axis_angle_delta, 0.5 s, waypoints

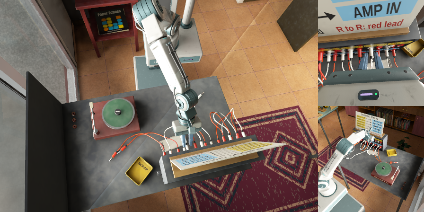R 723 -7 155, 57 6 -82, 10 -100 -1, 19. Camera 881 -195 1020, -37 9 -93, 12 99 5

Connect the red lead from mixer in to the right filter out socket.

position: -0.9 -14.9 -2.6; rotation: 0.01 0.00 -1.00 34.8; gripper: 3.1
